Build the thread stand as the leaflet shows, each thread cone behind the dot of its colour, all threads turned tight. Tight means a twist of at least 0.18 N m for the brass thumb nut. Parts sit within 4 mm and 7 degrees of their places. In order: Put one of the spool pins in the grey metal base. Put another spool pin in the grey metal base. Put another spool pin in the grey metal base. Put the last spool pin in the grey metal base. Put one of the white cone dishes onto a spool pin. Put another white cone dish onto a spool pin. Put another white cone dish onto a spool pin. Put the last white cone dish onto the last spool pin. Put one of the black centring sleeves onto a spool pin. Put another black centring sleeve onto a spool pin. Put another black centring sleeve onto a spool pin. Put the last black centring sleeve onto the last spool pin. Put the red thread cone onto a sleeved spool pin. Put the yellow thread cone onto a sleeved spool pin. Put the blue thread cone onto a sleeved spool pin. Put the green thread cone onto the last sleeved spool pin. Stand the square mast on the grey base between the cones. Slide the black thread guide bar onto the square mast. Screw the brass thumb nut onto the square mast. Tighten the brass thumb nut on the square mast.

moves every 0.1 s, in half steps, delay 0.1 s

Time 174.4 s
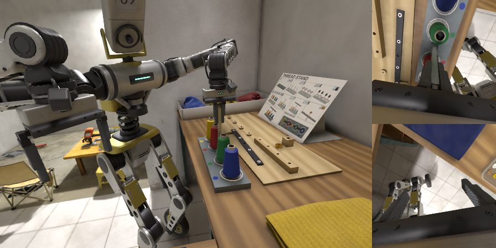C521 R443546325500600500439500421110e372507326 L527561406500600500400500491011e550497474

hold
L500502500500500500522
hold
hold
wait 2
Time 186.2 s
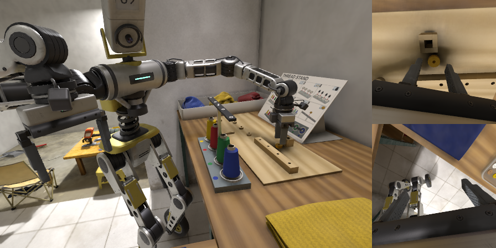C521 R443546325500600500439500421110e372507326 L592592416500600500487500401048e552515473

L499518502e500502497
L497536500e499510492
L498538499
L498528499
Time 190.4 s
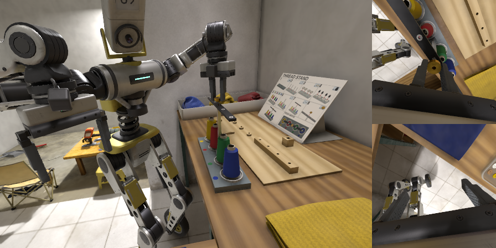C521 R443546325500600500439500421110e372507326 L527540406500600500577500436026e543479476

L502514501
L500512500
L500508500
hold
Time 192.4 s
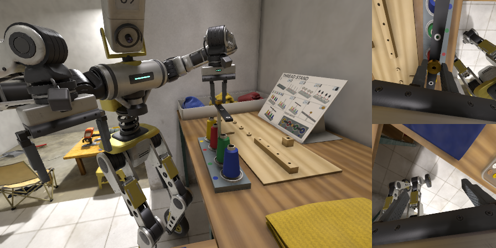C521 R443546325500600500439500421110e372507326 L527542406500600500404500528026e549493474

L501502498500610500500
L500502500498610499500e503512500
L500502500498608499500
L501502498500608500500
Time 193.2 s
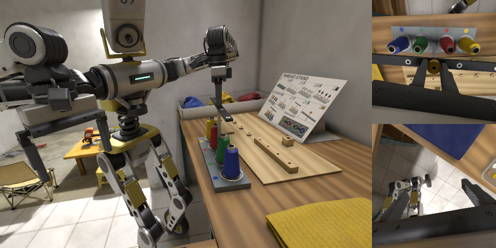C521 R443546325500600500439500421110e372507326 L527542406500600500532500595026e551500473

L501502498500610500500
L500502500500610500500
L500502500500610500500
L500500500500610500500e503512500
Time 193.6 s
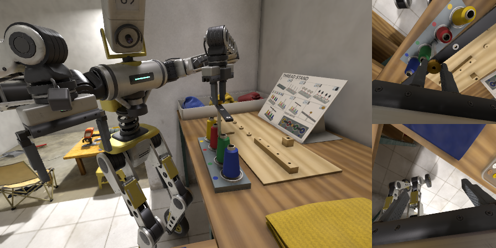C521 R443546325500600500439500421110e372507326 L527542406500600500590500543026e551503472

L500502500500594500515
L500502500500518500500
L498500499500436500500
L500498500500396500500e498482506
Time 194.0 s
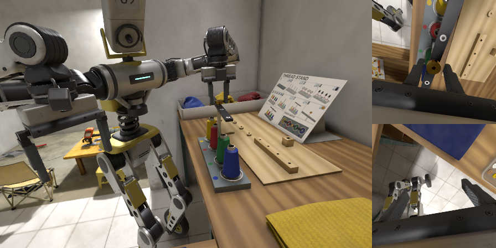C521 R443546325500600500439500421110e372507326 L527543406500600500596500528041e551504472

L500500500500388500500
L500500500500386500500
L500500500500388500500
L500500500500388500500e498484506
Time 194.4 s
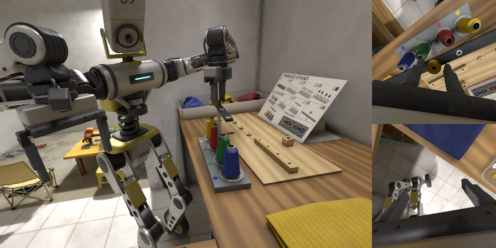C521 R443546325500600500439500421110e372507326 L527543406500600500545500589041e551501472

L500500500500388500500
L500500500500388500500
L501500498498386499500
L500500500500386500500e496484505
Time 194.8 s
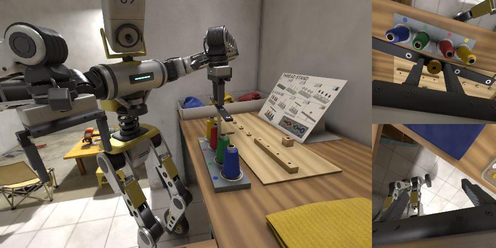C521 R443546325500600500439500421110e372507326 L527543406500600500464500593041e550498473

L500498500500388500500
L500498500500388500500
L500500500500388500500e495480503
L500502500500388500500
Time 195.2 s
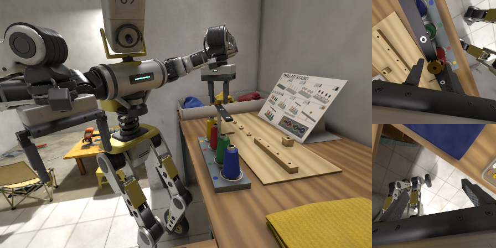C521 R443546325500600500439500421110e372507326 L527543406500600500407500536041e549494474

L500500500500388500500
L500500500500388500500
L500500500500386500500e493480505
L500500500500386500500
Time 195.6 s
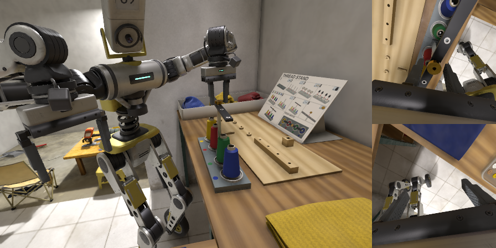C521 R443546325500600500439500421110e372507326 L527543406500600500410500455041e548490475

L500498500500388500500
L500500500500388500500
L498500499500388500500e490476502
L500500500501388498500
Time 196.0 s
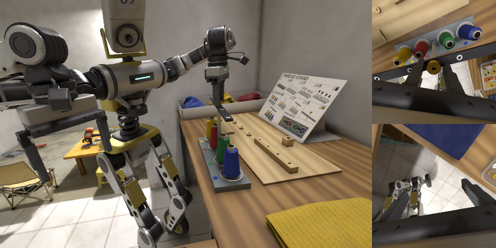C521 R443546325500600500439500421110e372507326 L527543406500600500472500404041e547486475

L500500500501388498500
L500500500500388500500
L500500500500388500500
L499500502500388500500
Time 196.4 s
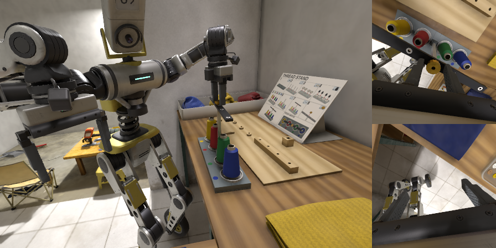C521 R443546325500600500439500421110e372507326 L527543406500600500552500415041e545482475

L500500500500394500500e486474501
L500500500500432500500
hold
hold
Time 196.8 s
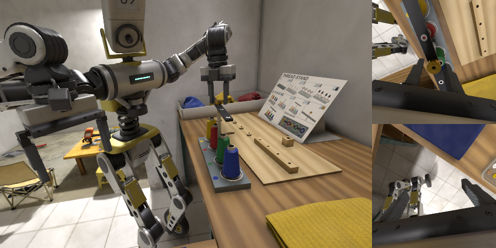C521 R443546325500600500439500421110e372507326 L527542406500600500587500451041e543478475

hold
L500500500500546500460
L500500500500592500460
L500500500500612500460
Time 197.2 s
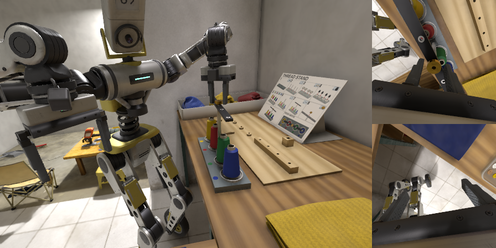C521 R443546325500600500439500421110e372507326 L527543406500600500567500425026e544480475

L500500500500612500490
L500500500500612500490
L500500500500612500490e508516499
L500500500500612500500
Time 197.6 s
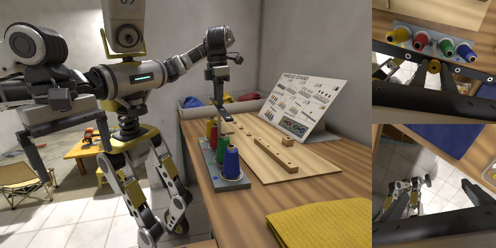C521 R443546325500600500439500421110e372507326 L527543406500600500490500400026e546485475

L500500500500612500500
L501500498500614500500
L501500498500614500500
L500500500500612500500e504514498
